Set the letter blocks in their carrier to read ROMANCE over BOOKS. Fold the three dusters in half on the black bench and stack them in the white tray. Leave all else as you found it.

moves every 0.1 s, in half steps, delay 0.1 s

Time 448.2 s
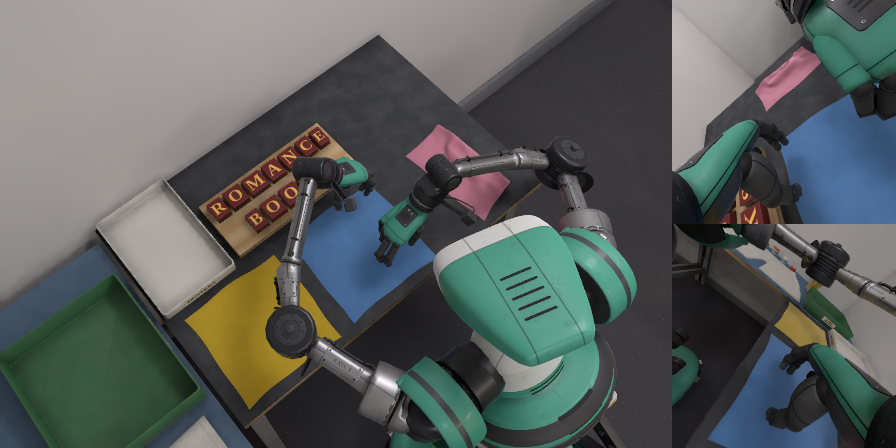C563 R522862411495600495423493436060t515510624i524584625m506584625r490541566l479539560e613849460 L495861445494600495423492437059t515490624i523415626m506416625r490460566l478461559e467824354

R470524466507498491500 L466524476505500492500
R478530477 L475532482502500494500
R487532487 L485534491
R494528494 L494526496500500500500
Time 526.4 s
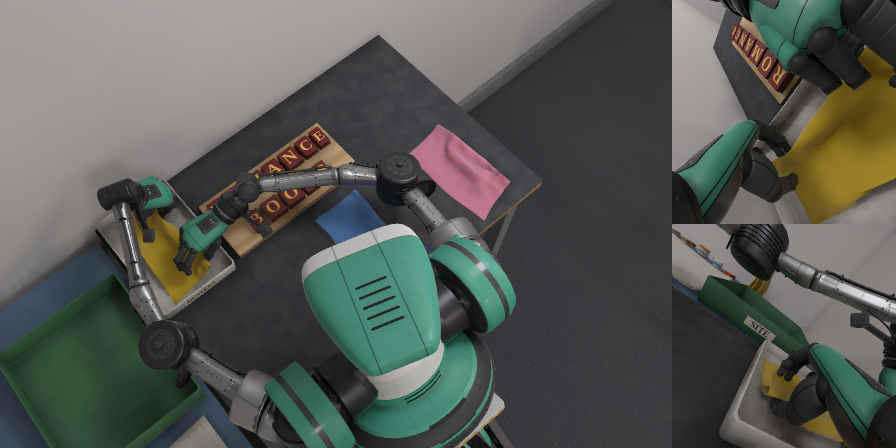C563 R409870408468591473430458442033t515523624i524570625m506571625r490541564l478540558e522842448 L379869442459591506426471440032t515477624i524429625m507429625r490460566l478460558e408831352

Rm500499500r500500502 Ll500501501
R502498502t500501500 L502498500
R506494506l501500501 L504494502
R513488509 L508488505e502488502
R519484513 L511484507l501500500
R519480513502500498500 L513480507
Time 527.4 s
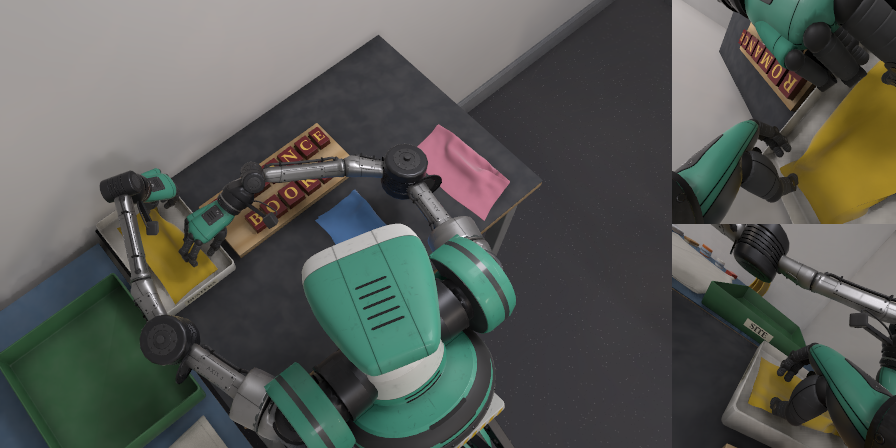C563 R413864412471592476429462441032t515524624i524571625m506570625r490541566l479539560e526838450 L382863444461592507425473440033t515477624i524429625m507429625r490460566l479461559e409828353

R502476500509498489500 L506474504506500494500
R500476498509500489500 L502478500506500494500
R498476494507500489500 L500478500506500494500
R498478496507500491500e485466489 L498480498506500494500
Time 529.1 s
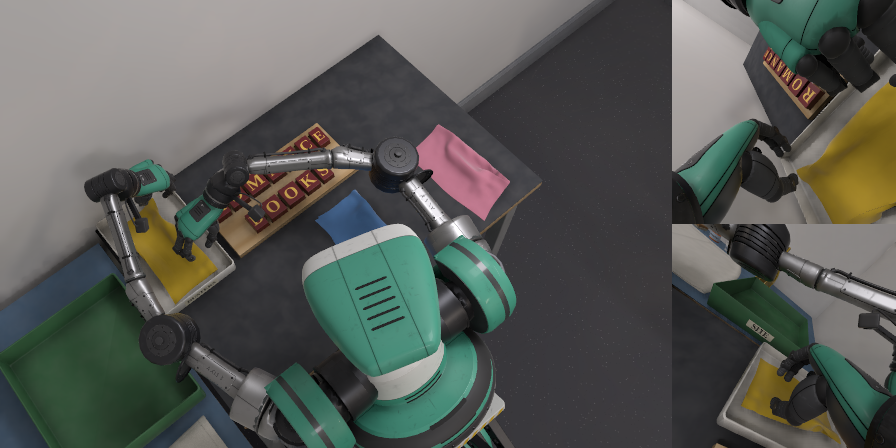C563 R414855412486598488424481437032t515524624i524571625m506570625r490541566l479539560e520824446 L384854445471595515423486438033t515477624i524429625m507429625r490460566l479461559e410826353

B479473502
B473466502
B468460503
B466456504
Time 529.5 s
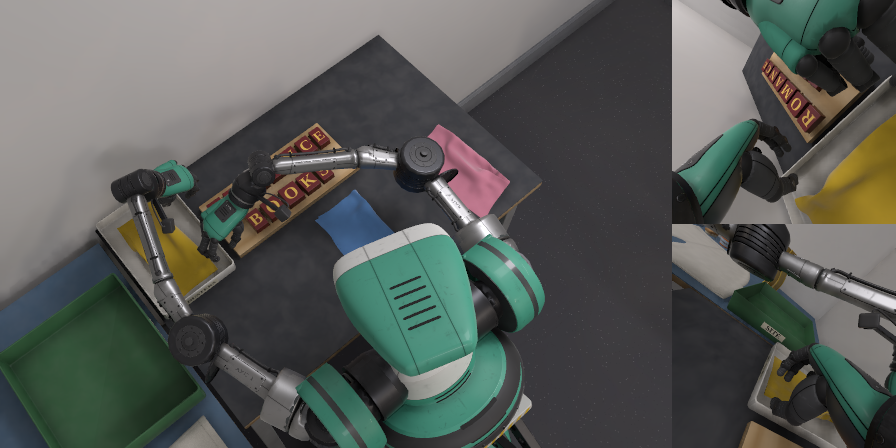C563 R430854411486598488425481437032t515524624i524571625m506570625r490541566l479539560e533824446 L399854444471595514423486437033t515477624i524429625m507429625r490460566l479461559e424825353

B465455504
B465456504
B467459503
B472463503
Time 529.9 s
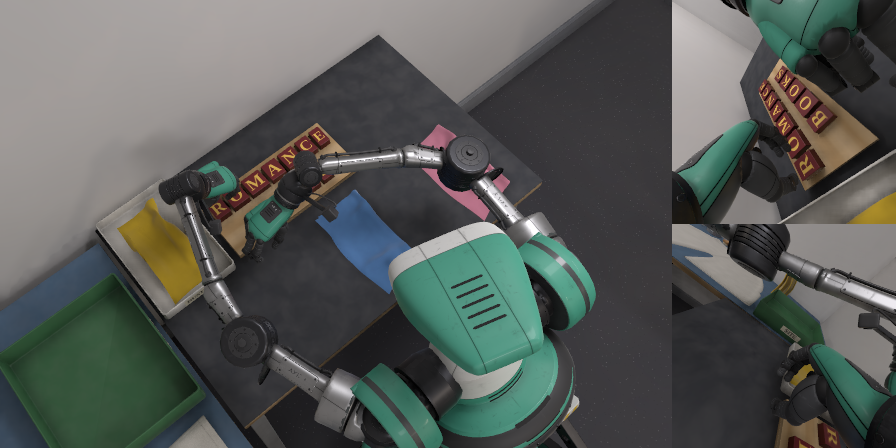C563 R453854410486598488426481436032t515524624i524571625m506570625r490541566l479539560e556824446 L423853443470594514424486436033t515477624i524429625m507429625r490460566l479461559e448826352

B477470503
B483479502
B491489500
hold
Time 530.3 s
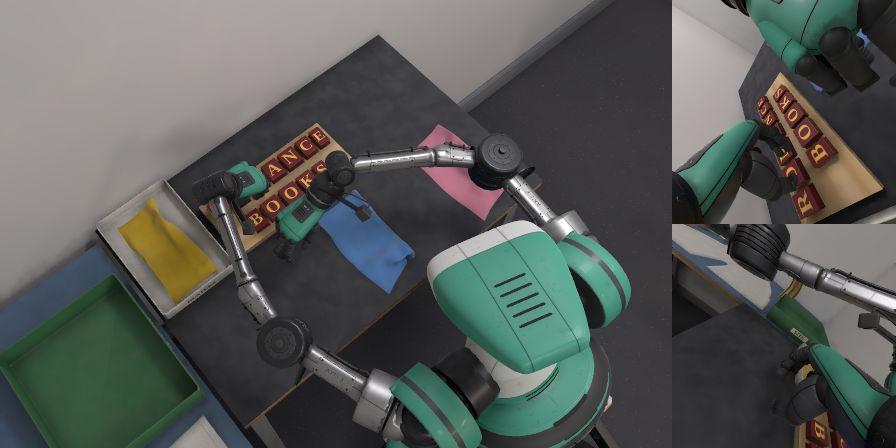C563 R468854410485598488426481435032t515524624i524571625m506570625r490541566l479539560e571824447 L437853442470594514425485436033t515477624i524429625m507429625r490460566l479461559e464826351

hold
hold
hold
hold
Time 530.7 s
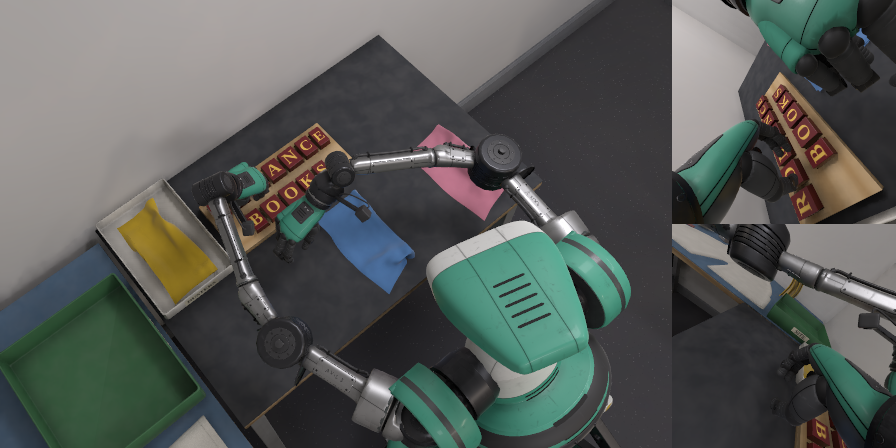C563 R467855410486598488426481435032t515524624i524571625m506570625r490541566l479539560e572824447 L436854442470595514425486436033t515477624i524429625m507429625r490460566l479461559e465826351

hold
hold
R510500501t500497500i500503500m500503500 L510500501500500498500t500504500i500497500m500497500
R524498502502500498500t500496500i500504500m500504500 L526498502498500496500m500496500
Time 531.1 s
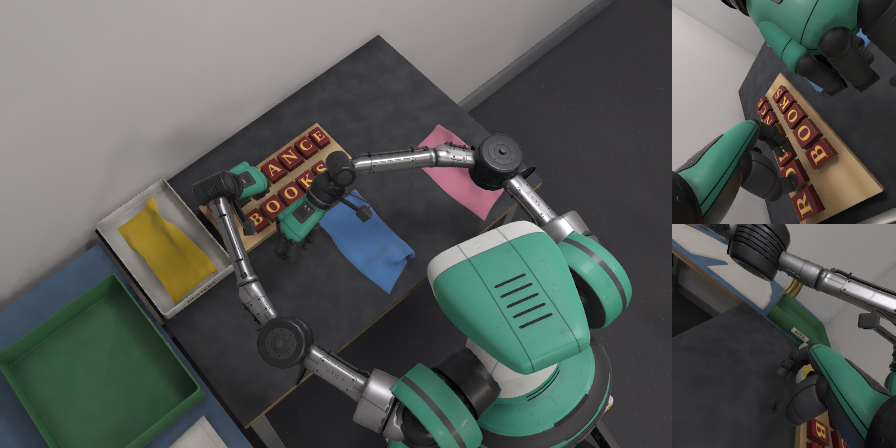C563 R468854410486598488426481435032t515524624i524571625m506570625r490541566l479539560e573824447 L437854442470595514425486436033t515477624i524429625m507429625r490460566l479461559e465826351

R536498505m500504500 L540498503498500494500i500497500
R544500505504500496500 L548500505497500492500
R551502506504500496500 L552502504497500492500
R553500506504500496500 L556500504495500492500
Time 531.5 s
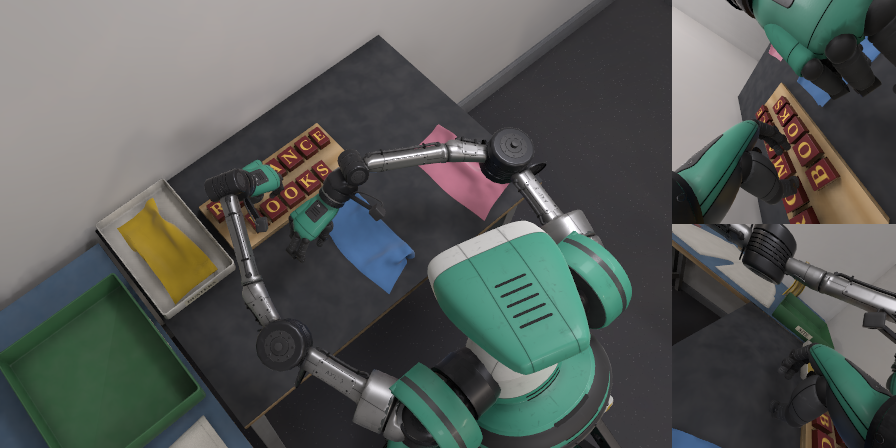C563 R476855411488599490425484435040t515520624i524574625m506574625r490541566l479539560e578823450 L446854443475596512424488436040t515481624i524426625m507425625r490460566l479461559e465827351

R555500508504502496500e545486519 L559500506495500490500
R555500508504502494500 L561500508497502490500
R555502508504500494500 L561502506497502490500
R555504506504500494500 L558502504495500490500
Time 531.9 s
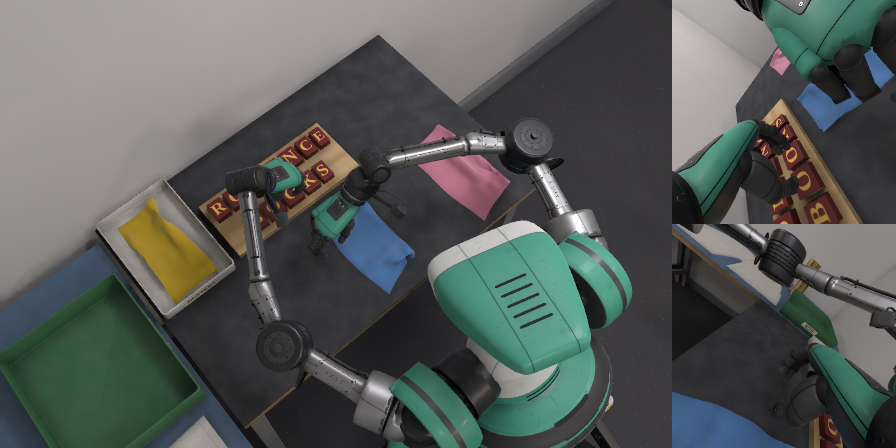C563 R488855413491599493424488436040t515520624i524574625m506574625r490541566l479539560e589821454 L459854444481598510423491437040t515481624i524426625m507425625r490460566l479461559e464829350

R553500506504500496500 L557500506495500490500
R553500508504500496500 L559500506497500490500e500498504
R555502508504500494500e545492509 L559502506497500490500e500498504
R555504508504500494500e545490507 L557502506497500490500e505506508
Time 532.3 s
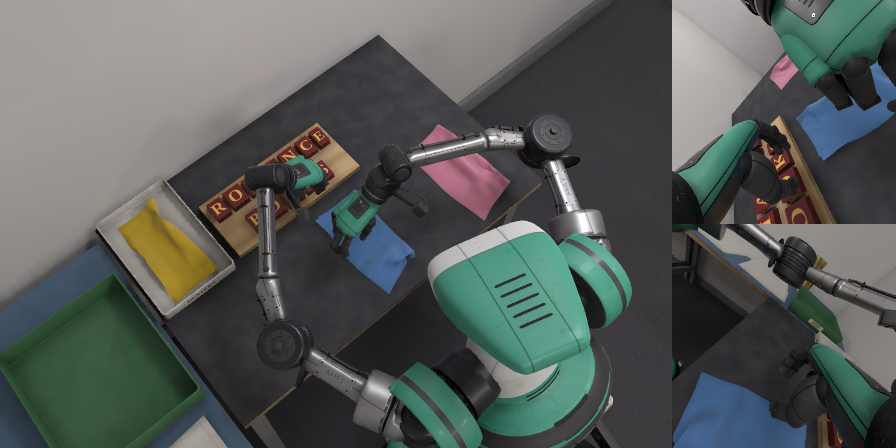C563 R500856415494600495424492436040t515520624i524574625m506574625r490541566l479539560e598821457 L472855446488599507423495437040t515481624i524426625m507425625r490460566l479461559e465830351

R553506508504500496500 L557506506495500490500
R553510508504500496500 L559510508495500492500
R553514508504500494500 L559512508495500492500
R551514508504500494500 L555512508495500492500
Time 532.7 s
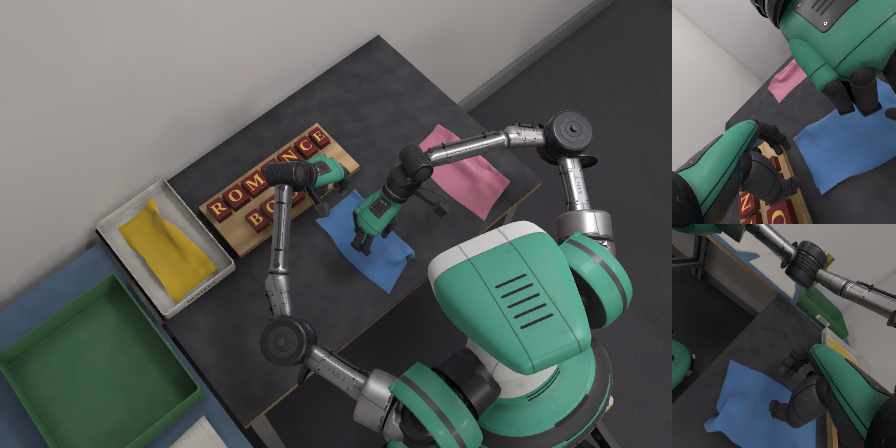C563 R511857417497600498423496436040t515520624i524574625m506574625r490541566l479539560e609820458 L485856447494600504422498437040t515481624i524426625m507425625r490460566l479461559e466831353

R549516509504500494500 L555514508495500492500
R549518509504500496500 L553518508495500492500
R539524507e538506499 L545524507498500494500
R526528504502500498500e524504498 L532528504498500496500e502510502
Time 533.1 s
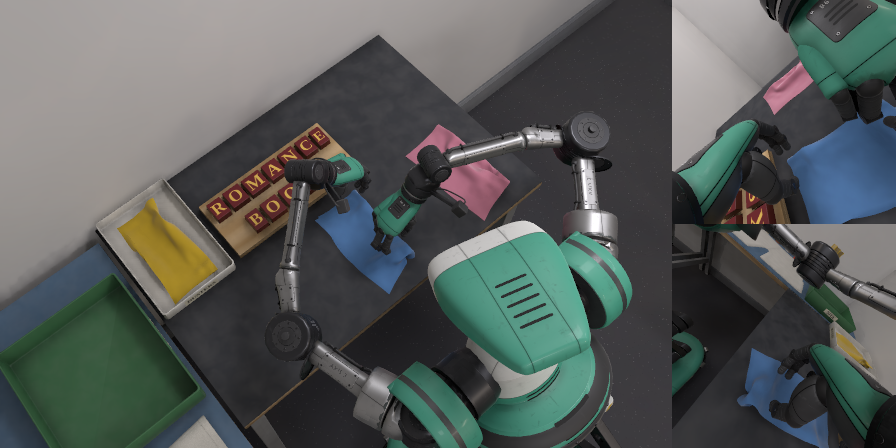C563 R522861419500600500423500436040t515520624i524574625m506574625r490541566l479539560e618822459 L496860449499600500422500437040t515481624i524426625m507425625r490460566l479461559e468834356

R514526503 L516526501
R508520501 L508520499
R504514500 L506516500
R502506500 L502508500
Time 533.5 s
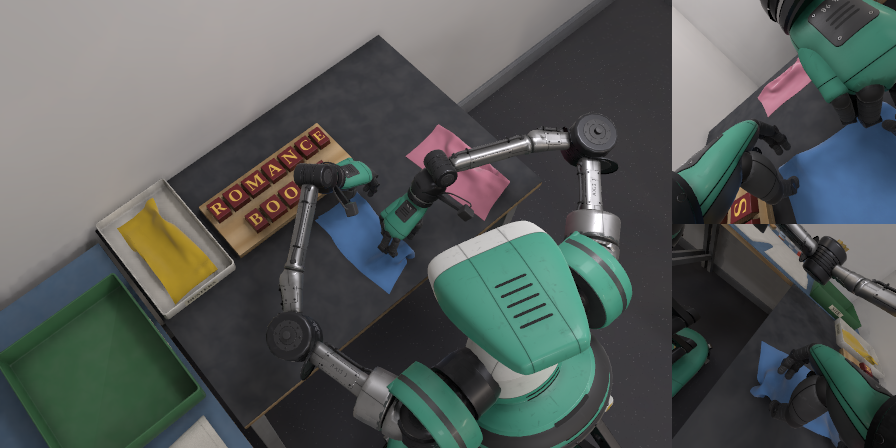C563 R525867420501600501423501436040t515520624i524574625m506574625r490541566l479539560e623823459 L500866449501600499422500437040t515481624i524426625m507425625r490460566l479461559e468836357

R502502500
hold
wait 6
R500506502 L502506500
R498512502 L502512500
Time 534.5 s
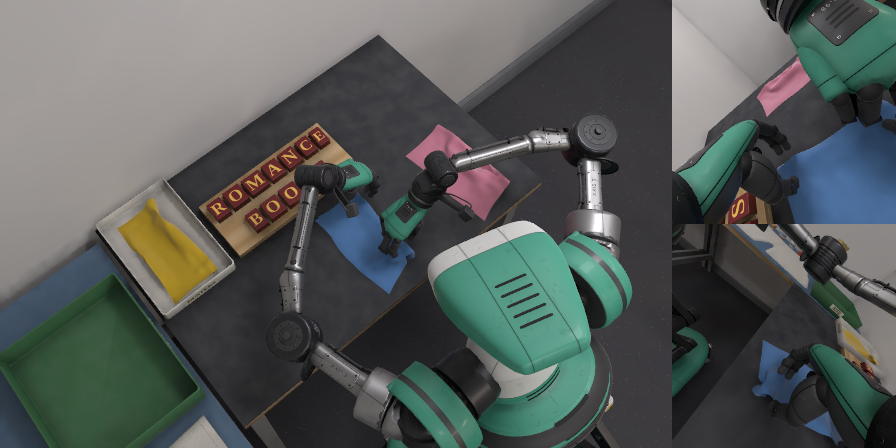C563 R525867420501600501423501436040t515520624i524574625m506574625r490541566l479539560e623824459 L500866449501600499422500437040t515481624i524426625m507425625r490460566l479461559e468837357

R496518502 L500518500
R496520502 L500520502
R496516502 L500516502
R496510502 L500512500
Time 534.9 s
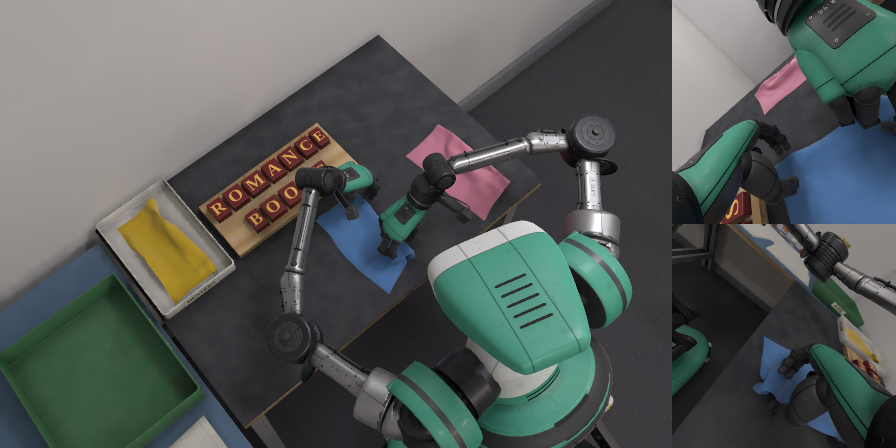C563 R525871420501600501423501436040t515520624i524574625m506574625r490541566l479539560e622825459 L500870449501600499422500437040t515481624i524426625m507425625r490460566l479461559e468839356

R498508502 L500508498
hold
L500500500
hold
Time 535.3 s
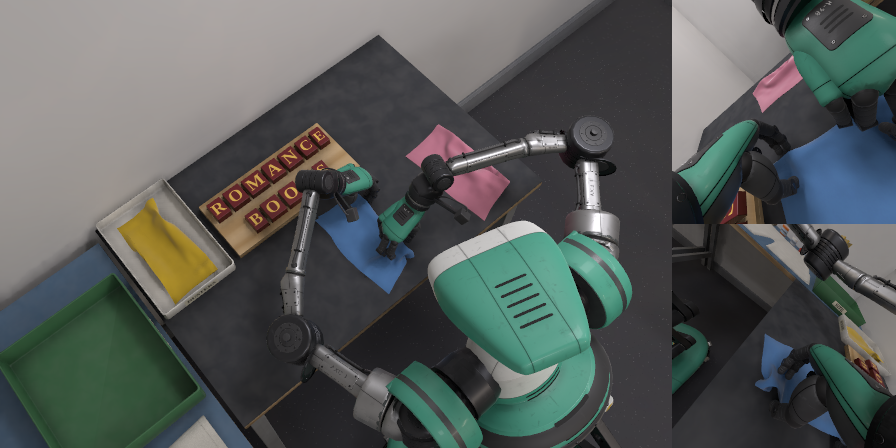C563 R524873421501600501423501436040t515520624i524574625m506574625r490541566l479539560e622826459 L500872449501600499422500437040t515481624i524426625m507425625r490460566l479461559e468840356

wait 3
L502500500
hold
hold
Rm500501500
hold
hold
R500502500
L500502500
R500502500 L500504500
R500504498 L502504500
Rm500501501 L502504500
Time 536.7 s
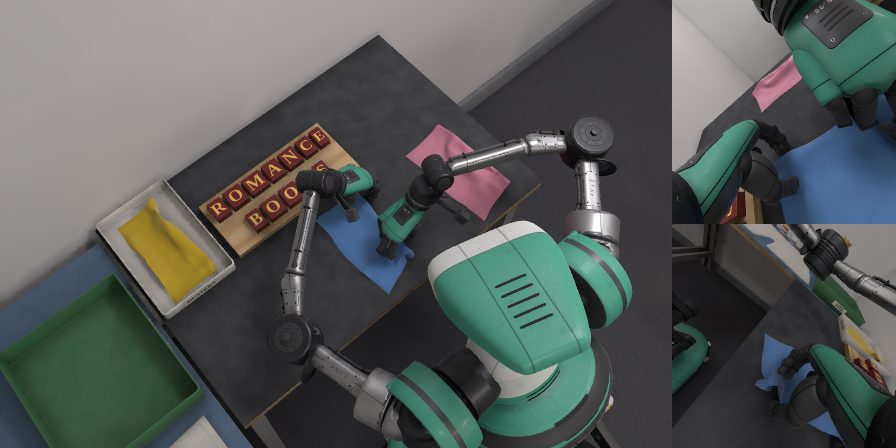C563 R524873421501600501423501436040t515520624i524574625m506574625r490541566l479539560e622826459 L500873449501600499422500437040t515481624i524426625m507425625r490460566l479461559e469840356

R502502500 L500504500
R502502500 L500504500
L500506500
hold
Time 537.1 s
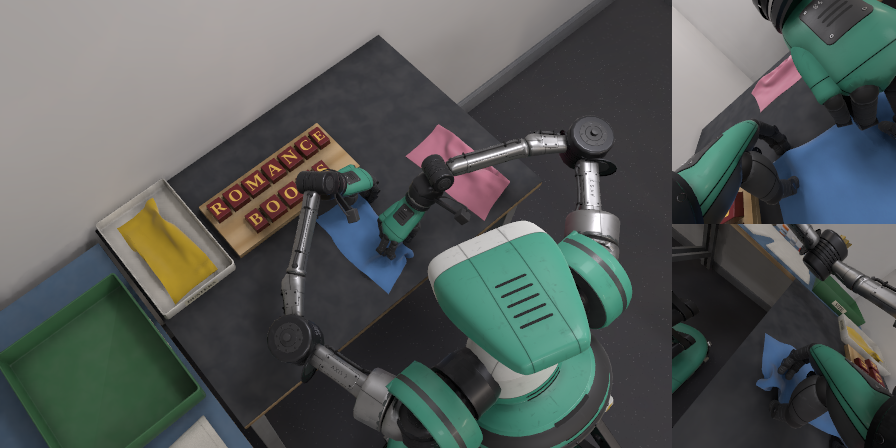C563 R524873421501600501423501436039t515520624i524574625m506574625r490541566l479539560e622826459 L501874450501600499422500437040t515481624i524426625m507425625r490460566l479461559e469840356

hold
hold
Rm501503501
R500504500498500500500m501504502 L500502500t499500501
R502504500496500502500 L500504500
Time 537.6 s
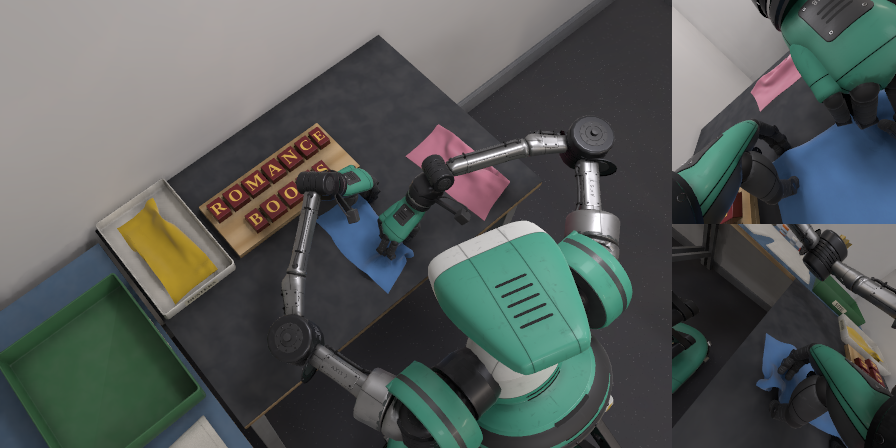C563 R524873421500600501423501436039t515520624i524574625m506573625r490541566l479539560e622827459 L501874450501600499422500437040t515481624i524426625m507425625r490460566l479461559e469841356

L500506498
R500504498498498502500m500506502
hold
Rm500501500
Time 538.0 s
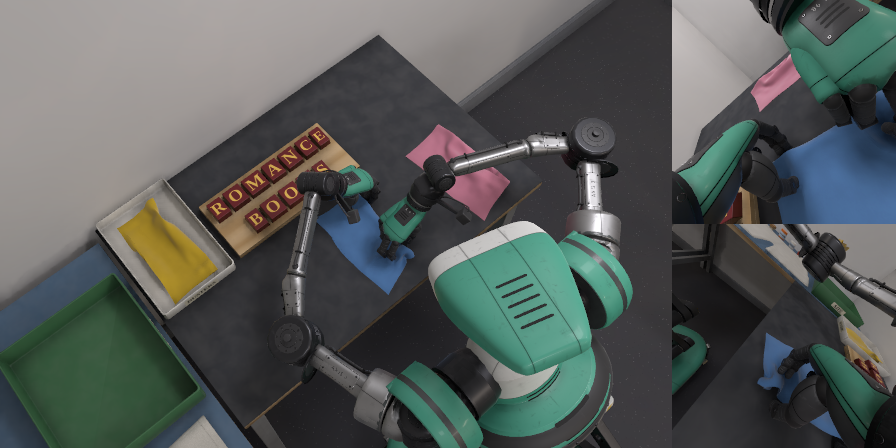C563 R524874420499600499423498436041t515520624i524575625m507577627r490541566l479539560e623828459 L501874449500600499422500437039t515480625i524426625m507425625r490460566l479461559e469841356

Lt500501500
Rm500500499
Rm500499499
Rm500498499
hold
R500502500 Lt500502500
R500504500
R500506500 Lt501502500
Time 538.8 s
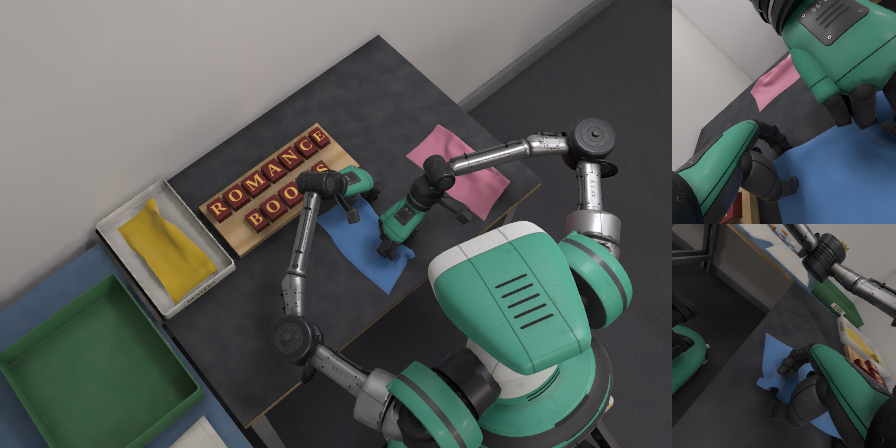C563 R524874421499600499423498436040t515519624i524575625m507575625r490541566l479539560e623828459 L501874449500600499422500437040t515480624i524426625m507425625r490460566l479461559e469841356

L500504500
R500504502
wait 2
R500502500i500499500m499499500 Lt501500500i500501500m500501500
Rt500504500i500495500m500495500 Lt500496500i500505500m500505500
R500504500m500495500 L498506500
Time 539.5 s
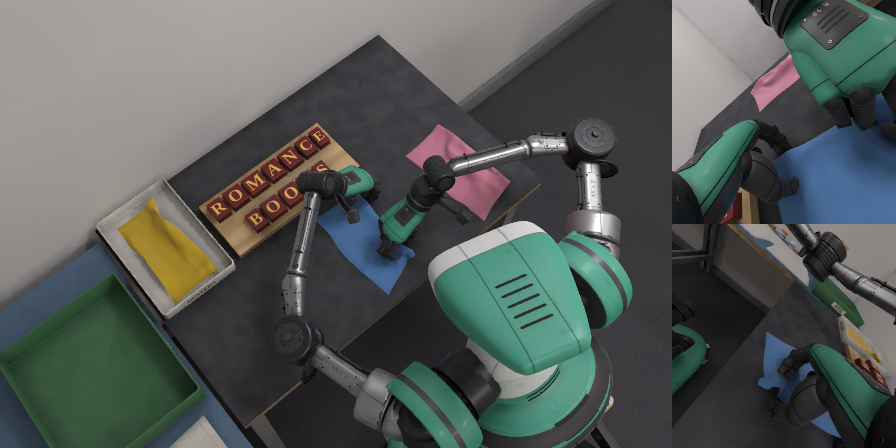C563 R524875421499600499423498436040t515520624i524575625m506575625r490541566l479539560e623828459 L501874449500600499422500437040t515481624i524426625m507425625r490460566l479461559e469841356

R500504500502500498500i500495500m500495500 Lt500496500i500505500m500505500
Rt500504500i500495500m500495500 L500506500502500498500t500495500i500505500m500505500
Rt500504500i500495500m500495500 Li500505500m500505500
Rt500504500i500494500m500495500 L500504500t500495500i500506500m500505500
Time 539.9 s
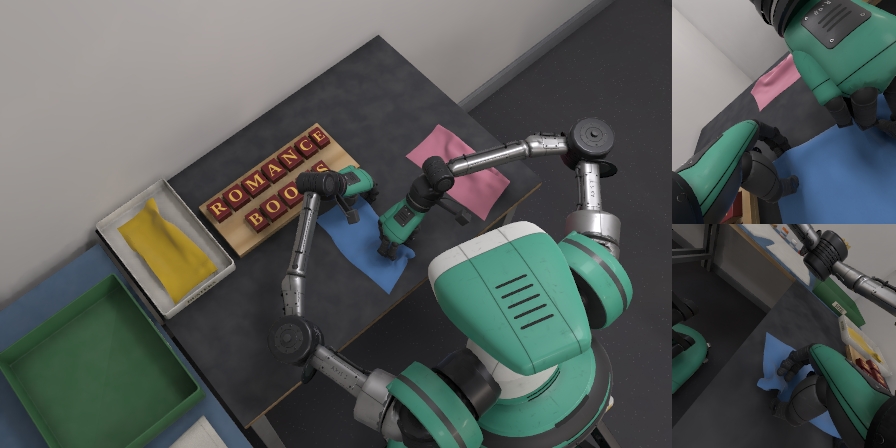C563 R524875420499600499423499436032t515523624i524571626m506569625r490541566l479539560e623828459 L500874449501600500422500437032t515479624i524432625m507432625r490460566l479461559e469841356

Rt500504500i500493500m500495500 Lt500495500i500506500m500505500
R502504502t500504500i500493499m500495500 Lt500494500i500506500m500505500
R502504502502500498500t500504500i500498499m500494500 L502504502t500494500i500506500m500505500
Rt500504500m500494500 Lt500493500i500506500m500505500
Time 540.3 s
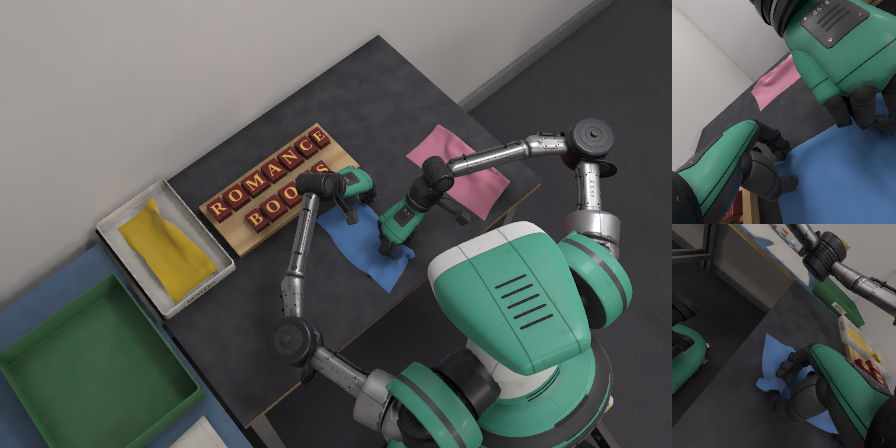C563 R524874420499600499423499436023t515527624i524567626m506564626r490541566l479539560e623828459 L500874449501600500422501437023t515477625i524439626m507438625r490460566l479461559e468841356

Rt500504500m500494499 Lt500492500i499506500m500505500
Rt500504500m500494499 Lt500496499i499506500m500505500
Rt500504500m500494500 Li500507500m500506500
Rt500504500m500495500 Lt500499499i500507499m500506500
